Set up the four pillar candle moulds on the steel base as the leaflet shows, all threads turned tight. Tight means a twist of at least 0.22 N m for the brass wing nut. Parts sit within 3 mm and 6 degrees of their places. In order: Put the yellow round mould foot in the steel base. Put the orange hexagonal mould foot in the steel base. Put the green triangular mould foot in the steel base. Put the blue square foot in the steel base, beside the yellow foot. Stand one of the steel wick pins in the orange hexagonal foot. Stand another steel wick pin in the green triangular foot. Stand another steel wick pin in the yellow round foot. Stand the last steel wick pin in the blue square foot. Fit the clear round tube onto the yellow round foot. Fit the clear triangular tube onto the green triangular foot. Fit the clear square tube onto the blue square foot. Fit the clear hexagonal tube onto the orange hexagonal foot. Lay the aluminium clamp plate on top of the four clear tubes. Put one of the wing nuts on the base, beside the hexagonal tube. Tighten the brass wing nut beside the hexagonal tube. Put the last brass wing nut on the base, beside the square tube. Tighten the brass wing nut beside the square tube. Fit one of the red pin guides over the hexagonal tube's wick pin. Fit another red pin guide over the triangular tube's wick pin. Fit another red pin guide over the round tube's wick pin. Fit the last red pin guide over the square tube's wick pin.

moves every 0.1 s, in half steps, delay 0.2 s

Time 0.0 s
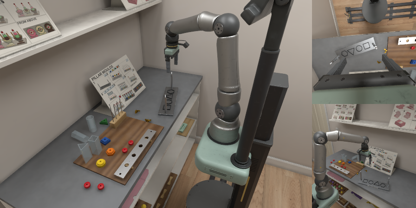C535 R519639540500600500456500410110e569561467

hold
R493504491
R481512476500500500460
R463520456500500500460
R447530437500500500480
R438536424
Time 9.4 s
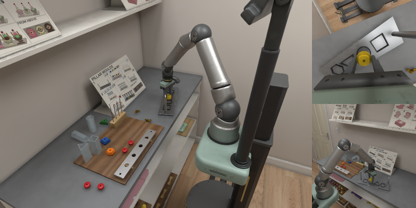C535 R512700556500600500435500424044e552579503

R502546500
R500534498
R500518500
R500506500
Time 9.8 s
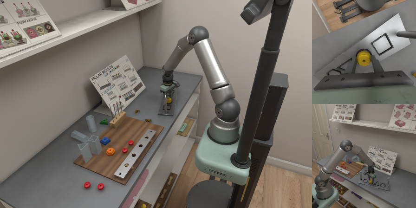C535 R513709556500600501434501425044e549583507

hold
hold
R500502500500500500511
hold
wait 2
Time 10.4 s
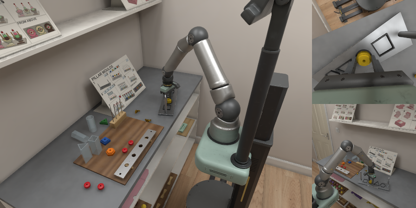C535 R512709556500600501434500425055e549583507

R500490500
R500470500
R491450487500500500505
R474440462500500502500
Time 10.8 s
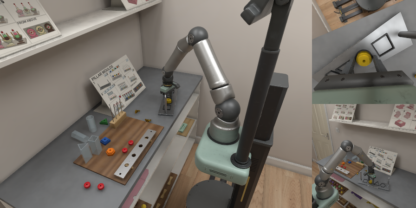C535 R512708556500600501434501425055e549582506

R457446438502502502500e507466449
R446460423504506502500
R439474418504506504500
R437484414504506504500
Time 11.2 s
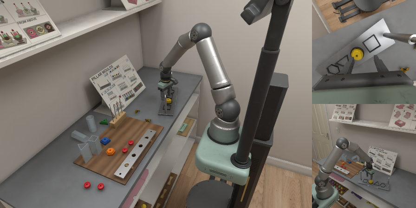C535 R504695544499600503433501426060e550574495

R439490412504506504500
R437494412504506504500
R437496412502506504500
R437496414504506504500
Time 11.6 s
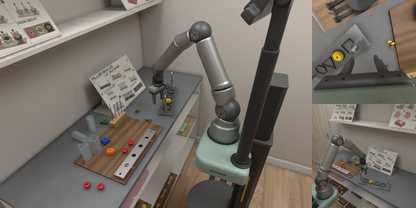C535 R490693525496600506429502429060e545571484

R437496414505506506500
R437496412505506506500
R437496412504506504500
R437498412504506504500
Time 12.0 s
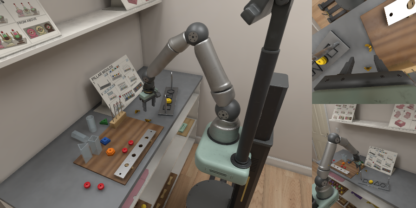C535 R476692506494599510426502433060e540571474

R437496412505506506500
R439496412503506506500
R437496412503506506500
R437498414504506504500
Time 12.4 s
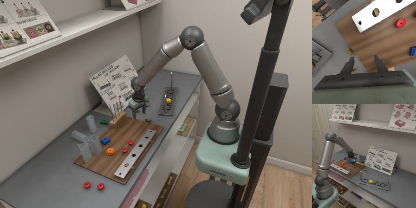C535 R461691487491599514423502437060e533572465

R437498412504506504500
R437500412505506506500
R439504412505506506500
R439506414505506506500
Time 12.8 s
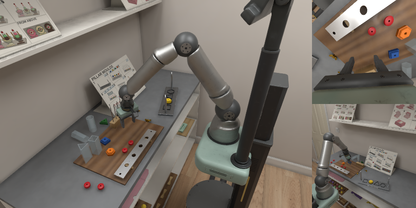C535 R449690470489598517420502440060e524577455

R437514414505506506500e457536458
R439524416502504504500
R451532433502502502500
R469536457500502502500
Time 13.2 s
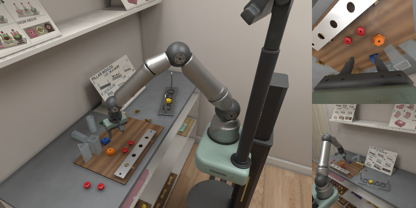C535 R435693451487597521417501444060e515585446

R488528481
R497514494
R500502498
hold
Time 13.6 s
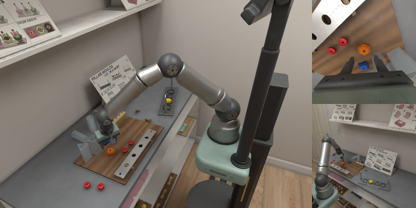C535 R429699443486597522416500445060e510590442

hold
hold
R500522500500498502500
R498544500500496502500
R500550500
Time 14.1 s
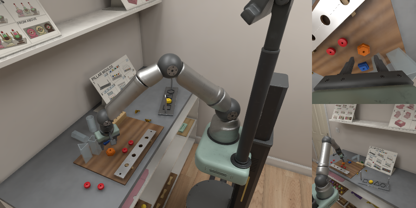C535 R429700443486597522417500445060e510590442

R500540502
R500522502
R500508500
R500500500
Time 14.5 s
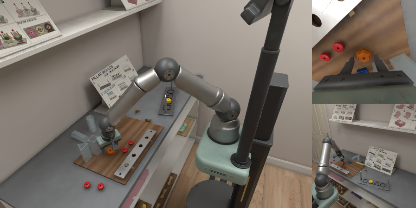C535 R429709443485597521418500443060e506594441

hold
R500500500500500500460
R500500500500500500460
R500500500500500500460
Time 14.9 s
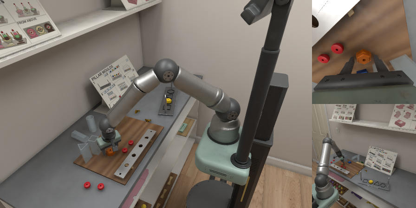C535 R429710443485596521418500443043e506594441

R500500500500500500490
R500500500500500500490
R500500500500500500490
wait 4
R503484506
R508468515
R524464542
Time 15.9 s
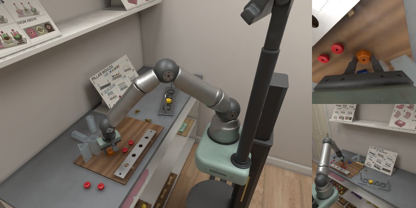C535 R429709443485596521418500443043e507594441

R542470572500498498500
R552476589500496498500
R556484593500496500500
R556490593500496500500
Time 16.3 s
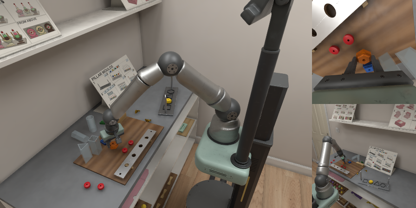C535 R437702457485597521418500442043e514585448

R554492595500496500500
R554494595500494500500
R556494593502494498500
R556494593502496498500
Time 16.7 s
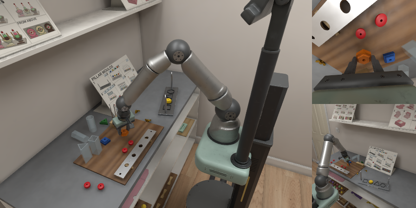C535 R448700475484597520420499440043e522578458

R554496593500496500500
R554496595500494500500
R554494595500494500500
R554496593500496500500
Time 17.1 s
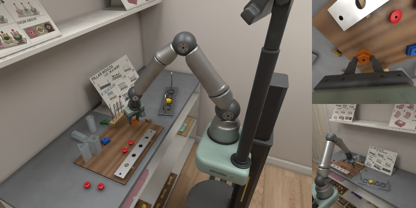C535 R461699495483596520423500436043e530575468

R556496595500496500500e540494558
R556494595500494500500
R554494595500494500500
R554496593500496500500
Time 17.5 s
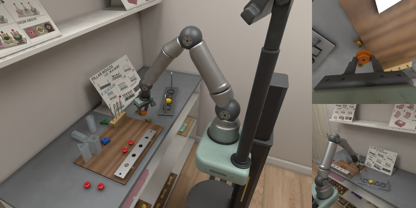C535 R473698516483597519425500433043e539573481

R554496593500496500500
R556496595500494500500
R554496595500494500500
R554496595500496500500
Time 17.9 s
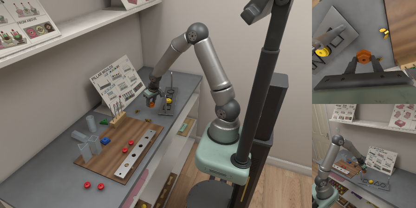C535 R485697537482597519428500430043e548574492

R556494595502496500500
R556496593502494500500
R554498593500494500500
R554500595500496500500
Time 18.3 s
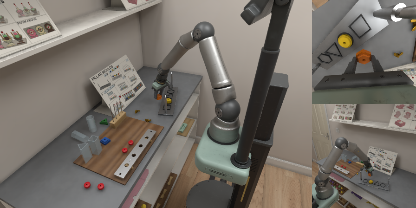C535 R498696557481596518431500428043e557577503

R554500595500496500500
R556504593500496500500e546532554
R553508589
R539514568502498502500
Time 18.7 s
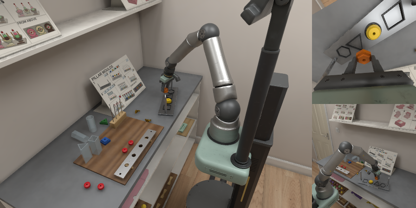C535 R510696578481597517434500425043e566583514

R524520542
R512514519
hold
hold
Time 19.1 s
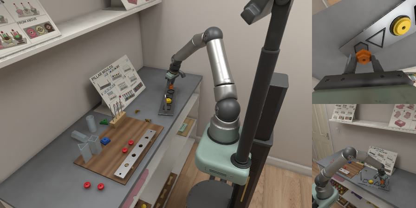C535 R518699591480596517435500424043e571588520

R500500500
hold
hold
hold
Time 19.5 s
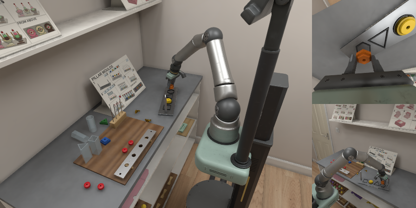C535 R518699591480596518435500424043e570588520

R500522500498500498500
R500542500
R500546500
R502534500
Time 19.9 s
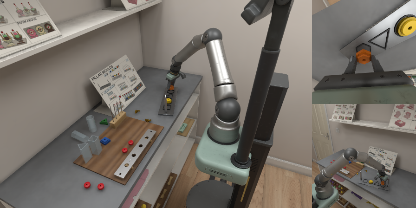C535 R518705591480597516435500424043e569591522

R500518500
hold
R500502500500500498500
hold
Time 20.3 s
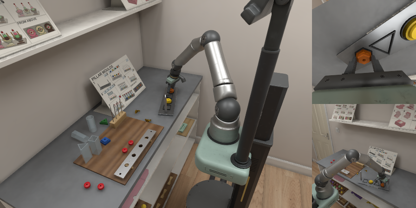C535 R518708591480597517435500424043e569593524

hold
R500502500500500500511
hold
hold
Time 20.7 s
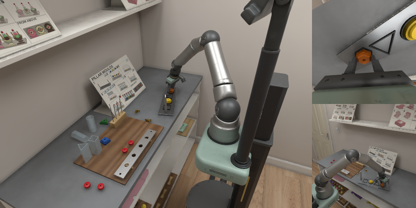C535 R518708591481597517435500424054e568593524

hold
R500496500
R500482500
R496464496
R478452482500498500497
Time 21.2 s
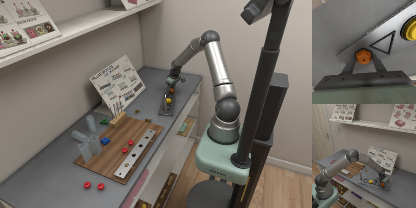C535 R518707591481597517435500424054e569592524

R456448466500494498497
R439450452500486496500
R428456445501478494500
R423462440503472492500
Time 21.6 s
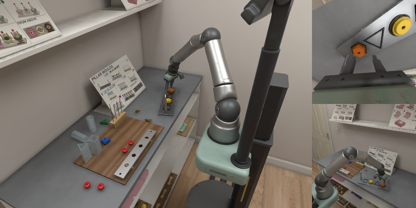C535 R512697586481597516438501422051e565586517

R421466438501470492500
R421468438501468492500
R419468438501468492500
R419468436501468492500
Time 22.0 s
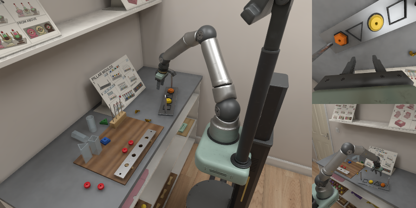C535 R492688571484598513459506409051e557582511

R419470436501468492500
R419472438501468492500e465506490
R419472436501468492500e465510492
R421470438499468492500
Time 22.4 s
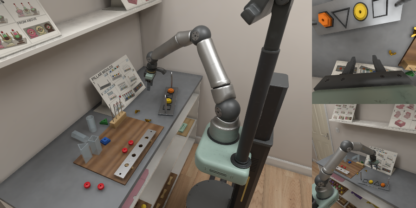C535 R474682557487599511483508402051e549582507

R419470436499468492500
R419472438499468494500
R419472436499468494500
R421472436499468494500
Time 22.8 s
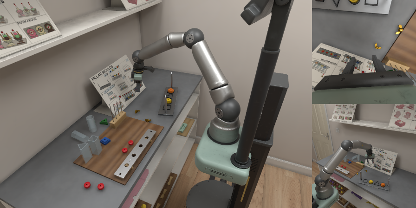C535 R456675544491599508508509401051e540586505

R419472438499468494500
R419474436499468494500
R419480436499468494500
R419490436498468496500
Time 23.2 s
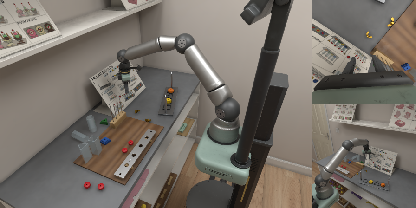C535 R441669532494600505529507405051e527592502

R417504436498468496500
R421526438497468494500
R428548441497468494500
R443570454498468496500
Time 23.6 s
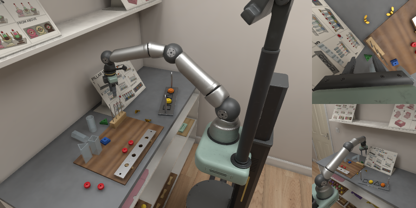C535 R423668518497600503552504415051e510606496

R456586466498470498500
R470596479498474498500
R483598488498480498500
R491580493
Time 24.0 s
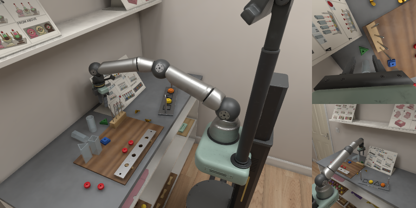C535 R411685509500600500570500429051e499622492

R498552496500496500500
R500524500
R500508500
hold
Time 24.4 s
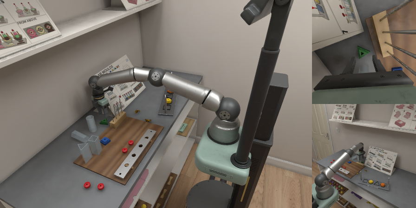C535 R409700507501600499576499435051e497628492

hold
R500500502
hold
hold
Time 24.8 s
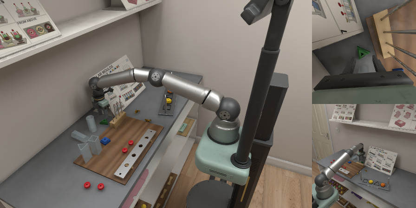C535 R409700507501600499575499434051e497628492

hold
R500522502502500502500e501508512
R500546504502502502500e501516514
R500550502
R500538498
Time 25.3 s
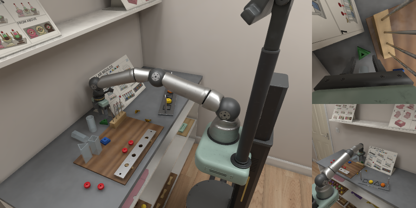C535 R409703508500600500575500434051e497630494

R500524500
hold
hold
R500498500500500500460
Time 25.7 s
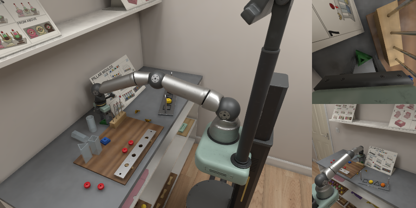C535 R409711508500600500575500434051e497632494

R500500500500500500460
R500500500500500500460
R500500500500500500490
R500500500500500500490
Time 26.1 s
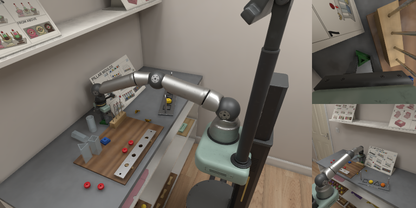C535 R409711508500600500575500434035e497632494

R500500500500500500490
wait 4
R500478500
R500452500
R500420500500502500500
R500400500500506500500
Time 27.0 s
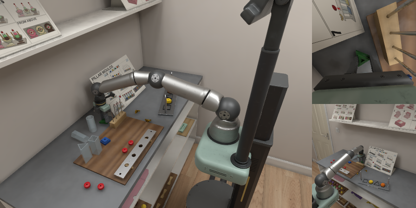C535 R409705508500600500575500434035e497630493

R509390507500508500500
R520398520500510500500
R541424546500512500500
R561454566500512500500
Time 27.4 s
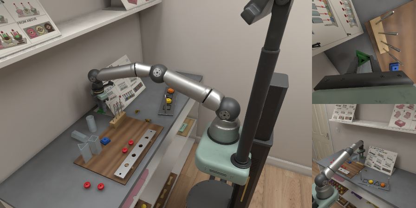C535 R411683510500600501571501430035e500620492

R575484579498512500500
R579506578498512498500
R579516578500512498500e563468550
R580516576500512500500e565470547
